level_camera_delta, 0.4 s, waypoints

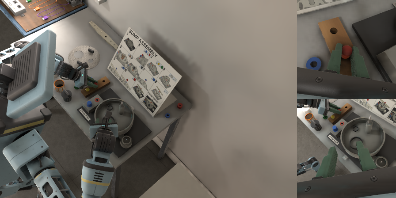R -62 1154 594, -9 64 76, 99 -1 12, 38. L -140 1391 946, 74 67 7, 9 1 -100, 18. Base. Camera 2271, 10 84 53, 99 -12 0

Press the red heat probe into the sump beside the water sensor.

L502447484500503499482
